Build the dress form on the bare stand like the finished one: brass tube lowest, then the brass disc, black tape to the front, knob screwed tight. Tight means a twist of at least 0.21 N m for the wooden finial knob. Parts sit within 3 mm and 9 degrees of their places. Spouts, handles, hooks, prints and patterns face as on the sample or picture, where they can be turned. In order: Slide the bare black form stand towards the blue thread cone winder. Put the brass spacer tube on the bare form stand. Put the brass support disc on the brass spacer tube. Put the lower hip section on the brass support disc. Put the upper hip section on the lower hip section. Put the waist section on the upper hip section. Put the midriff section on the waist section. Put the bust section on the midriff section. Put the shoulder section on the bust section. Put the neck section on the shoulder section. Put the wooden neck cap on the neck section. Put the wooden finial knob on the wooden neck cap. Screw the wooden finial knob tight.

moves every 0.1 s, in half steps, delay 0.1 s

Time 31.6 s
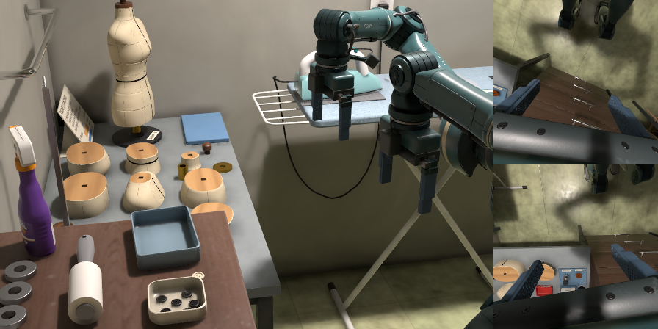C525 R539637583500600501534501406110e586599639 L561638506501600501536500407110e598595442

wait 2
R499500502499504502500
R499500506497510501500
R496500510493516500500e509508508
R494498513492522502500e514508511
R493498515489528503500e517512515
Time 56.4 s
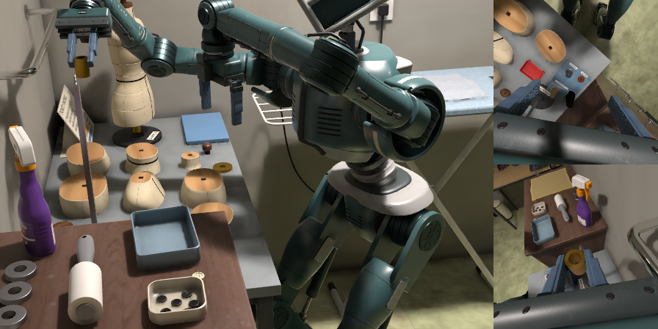C525 R409601591500563422400500500029e440623677 L482633591501600501556500417110e533589537

R488470469497504501500
R492486486497504501500
hold
R499500502
hold
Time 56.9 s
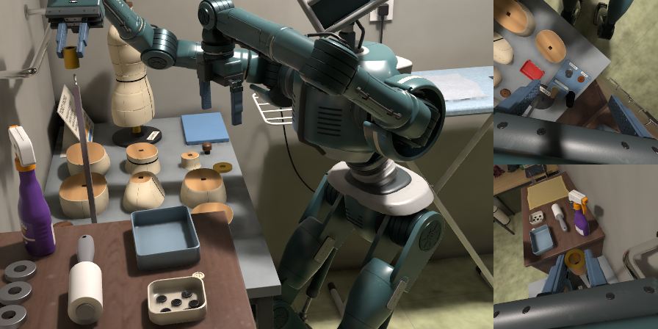C525 R407595585498562422400500503029e442615668 L482633591500600501556500417110e533589537

hold
R502510501501500503500
R503520502
R502526501
R500526500
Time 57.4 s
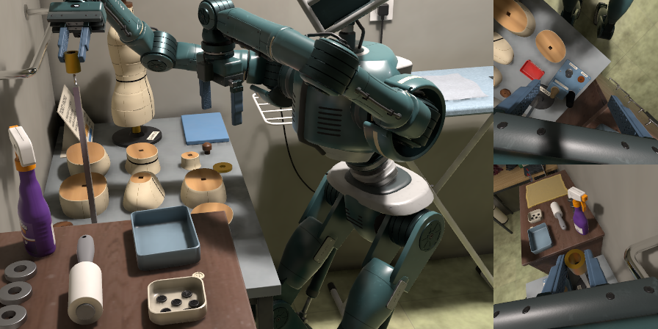C525 R407598586497563422400499503029e441617669 L482633591500600501556500417110e533589537

R500528500
R500528500
R500530500
R500534500
R500548500
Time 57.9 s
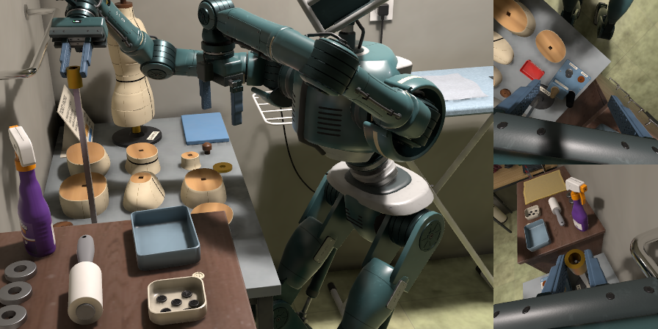C525 R407606585497563422400499503029e440623672 L482633591500600501556500417110e533589537

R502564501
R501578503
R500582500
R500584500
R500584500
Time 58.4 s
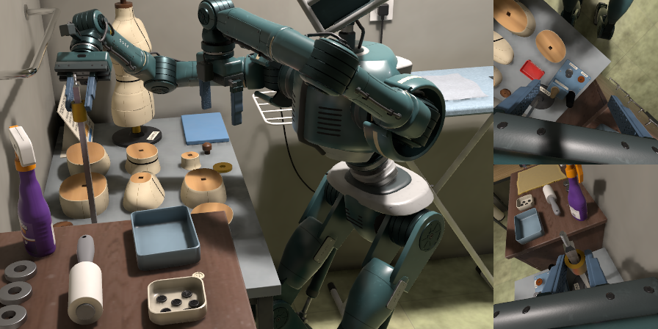C525 R407626585497562422400499503029e440636679 L482633591500600501556500417110e533589537

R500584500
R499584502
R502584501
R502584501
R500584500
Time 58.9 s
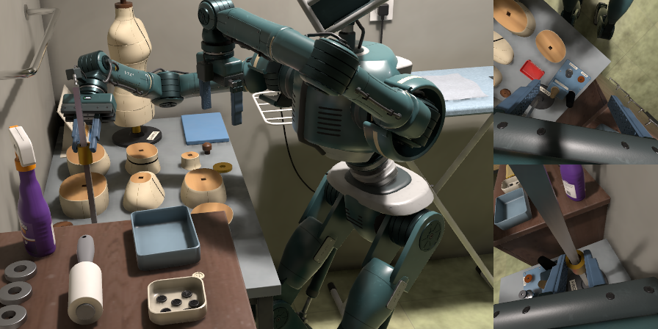C525 R407650585497562422400499503023e442648686 L482633591500600501556500417110e533589537

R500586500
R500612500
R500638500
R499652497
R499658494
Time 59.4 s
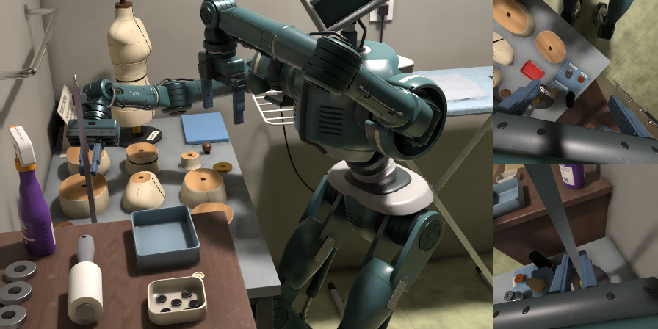C525 R407664587497556417400498502013e446657692 L483632592500600500556500417110e533589537

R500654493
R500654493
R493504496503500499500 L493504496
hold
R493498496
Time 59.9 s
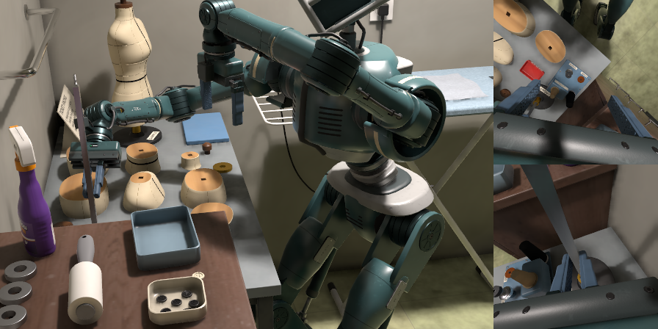C525 R407676587499557418400499500013e448662693 L482633591500600501556500417110e533589537

hold
hold
R493498496499504502537
hold
hold
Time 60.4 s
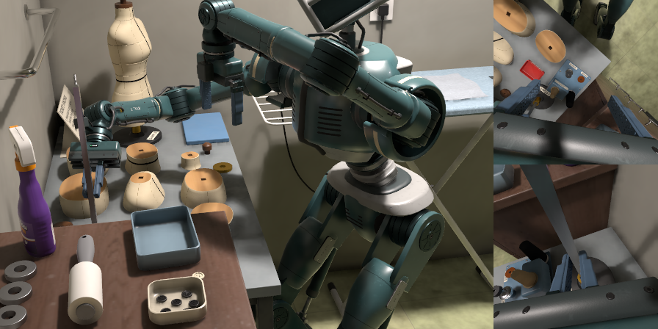C525 R407676586499557418400499501018e448662693 L482633591500600501556500417110e533589537

hold
hold
hold
hold
hold
R500492512
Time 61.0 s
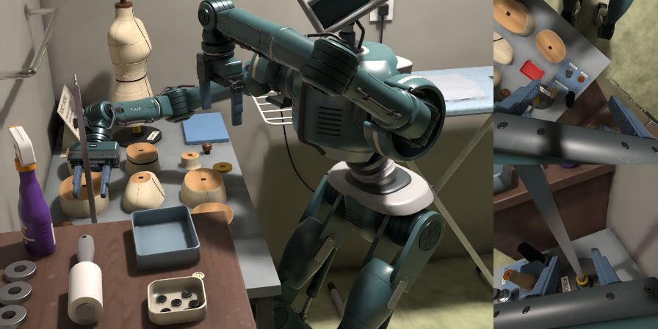C525 R407676586497557418400499502050e448662693 L482633591500600501556500417110e533589537

R501486524
R503484530
R507486535500496500500
R519498549502492501500
R533510565502488501500
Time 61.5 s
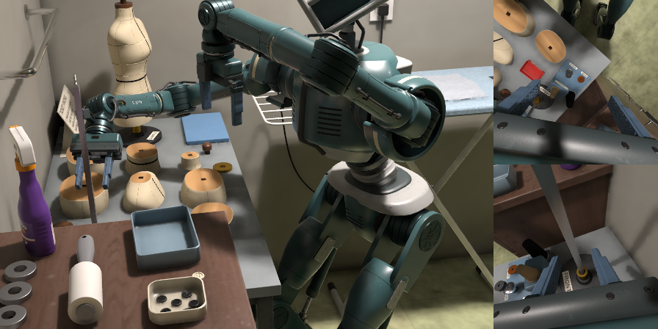C525 R407673592498557418400498501050e449660698 L482633591500600501556500417110e533589537

R542520577503484499500
R546524585503480499500
R551526588503480499500
R551526588503480499500
R551526588503478499500
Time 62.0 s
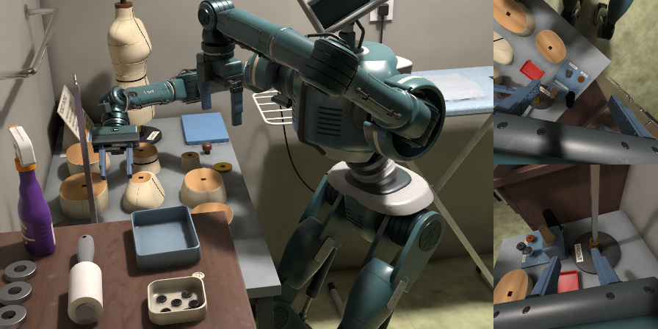C525 R419678614510559420401498486050e458656718 L482633591501600501556500417110e533589537

R551528588503476499500
R551528588503476499500
R550528590503476499528
R552528591504476500500
R552528591504476500500
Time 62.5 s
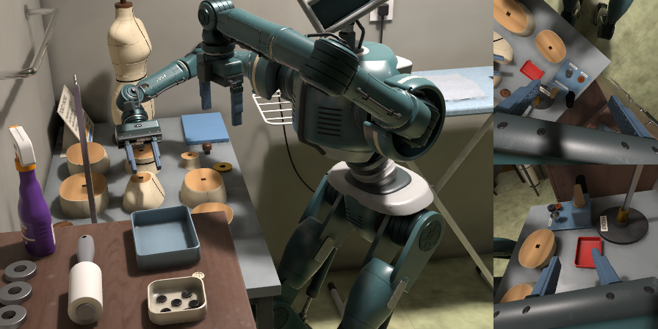C525 R433685639527561425406499465055e469638734 L482633591501600501556500417110e533589537

R550528590503476502500
R550528590502476501500
R550528590503480499500
R548528590503484502500
R549528589503486502500
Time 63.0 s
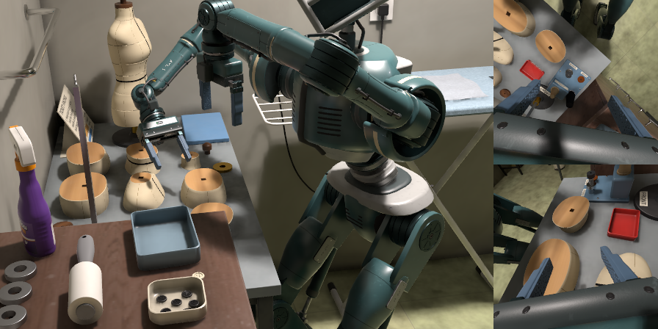C525 R448693664541563434416500446078e475615737 L482633591501600501556500417110e533589537

R549528589503488499500
R547528588502492501500
R547526588502494501500
R547526588503494499500
R545528587
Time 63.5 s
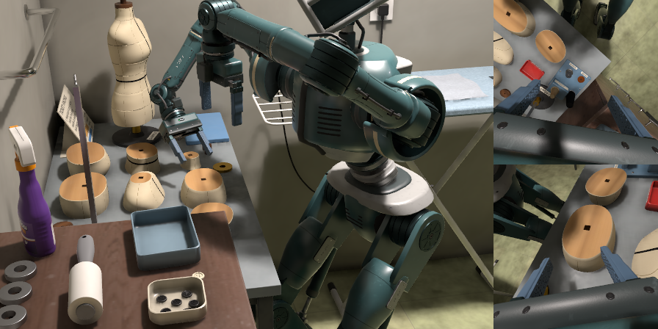C525 R462700688546565439421500439078e481606737 L482633591500600501556500417110e533589537

R545526584502496501500
R541524575
R529518556
R518510535
R509504515
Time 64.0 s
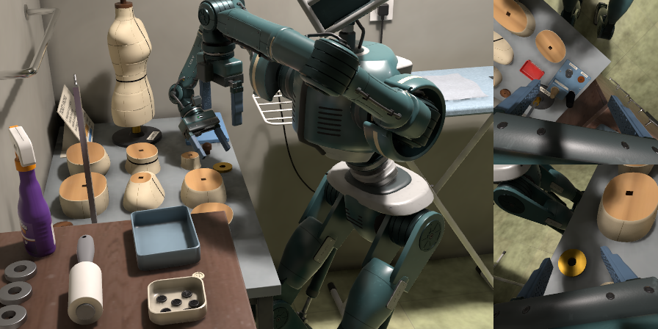C525 R473706709548565441422500437078e483605738 L482633591500600501556500417110e533589537

R502502504
hold
hold
R505508496
R508518491
R510524487499500497500
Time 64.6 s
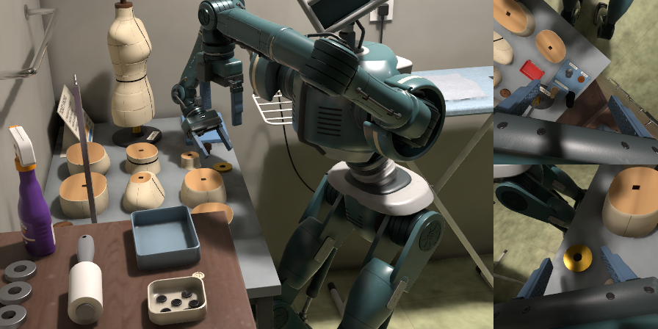C525 R475707711548565441423500437078e483605738 L482633591500600501556500417110e533589537

R510528487
R509526489
R508522491
R508520491
R507516493
